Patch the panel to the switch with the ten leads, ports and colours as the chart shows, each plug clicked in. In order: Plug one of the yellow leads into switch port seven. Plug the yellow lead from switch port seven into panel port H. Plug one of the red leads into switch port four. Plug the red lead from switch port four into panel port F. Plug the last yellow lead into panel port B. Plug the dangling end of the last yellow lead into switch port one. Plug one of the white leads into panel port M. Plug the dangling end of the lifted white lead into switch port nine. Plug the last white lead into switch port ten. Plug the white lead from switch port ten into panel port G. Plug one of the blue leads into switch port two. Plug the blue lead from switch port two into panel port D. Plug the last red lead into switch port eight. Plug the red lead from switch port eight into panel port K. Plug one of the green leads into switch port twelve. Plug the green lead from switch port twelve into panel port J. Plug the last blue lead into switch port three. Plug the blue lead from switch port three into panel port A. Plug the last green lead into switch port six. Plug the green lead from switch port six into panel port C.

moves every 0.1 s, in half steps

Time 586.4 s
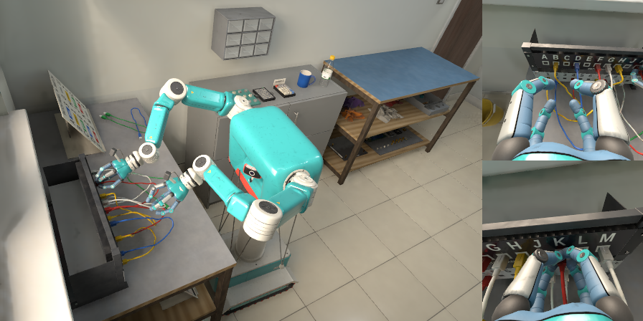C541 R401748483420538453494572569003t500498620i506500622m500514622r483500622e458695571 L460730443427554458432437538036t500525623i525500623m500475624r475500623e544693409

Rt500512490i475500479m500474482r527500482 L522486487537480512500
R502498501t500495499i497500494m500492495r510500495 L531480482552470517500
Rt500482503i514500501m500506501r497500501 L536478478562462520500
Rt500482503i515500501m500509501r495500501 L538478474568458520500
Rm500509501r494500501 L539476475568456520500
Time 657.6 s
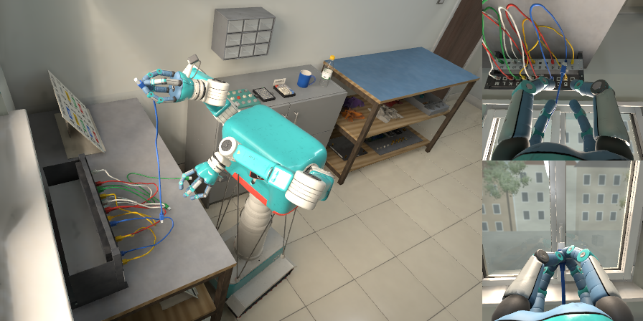C541 R456619452415472455450568553002t500499620i507500623m500514622r484500622e479660540 L485721455438571467578550462035t500524623i525500623m500476623r476500623e572673424

hold
hold
hold
hold
hold
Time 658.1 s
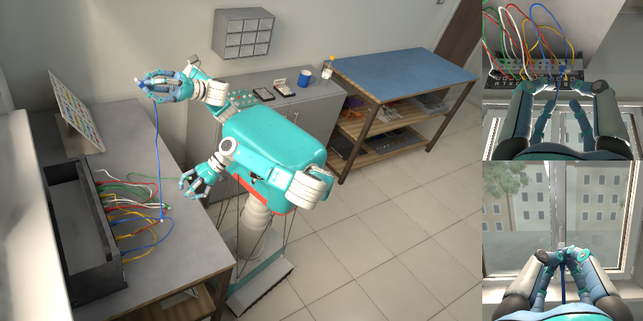C541 R456619452415472455450568553002t500499620i507500623m500514622r484500622e479660540 L485721455438571467578550462035t500524623i525500623m500476623r476500623e572673424

hold
hold
hold
hold
hold
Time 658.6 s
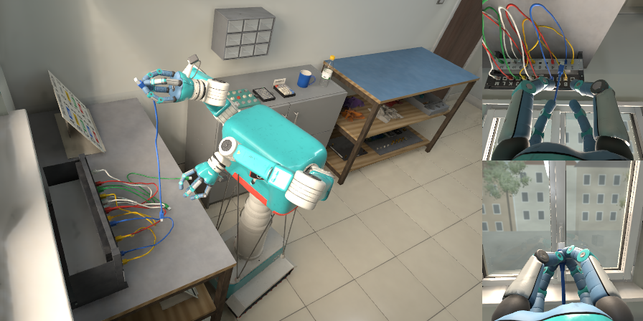C541 R456619452415472455450568553002t500499620i507500623m500514622r484500622e479660540 L485721455438571467578550462035t500524623i525500623m500476623r476500623e572673424

hold
hold
L499510497496504498500
L495526493496508496500
L488550487493514492500e487520494
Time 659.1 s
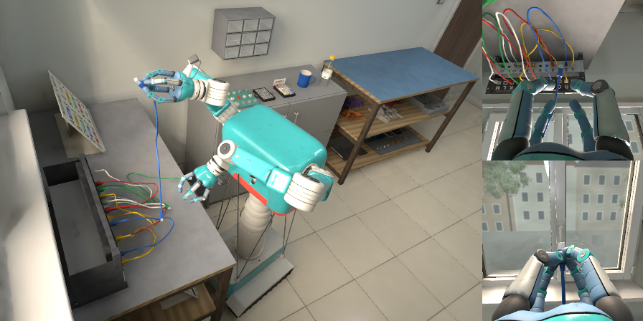C541 R456619452415472455450568553002t500499620i507500623m500514622r484500622e479660540 L484726453438572468577547457035t500524623i525500623m500476623r476500623e571675423

L484566483488518487500
L484572483487520487500
L486566484489520490500
L490548488492514494500
L494528495494508495500
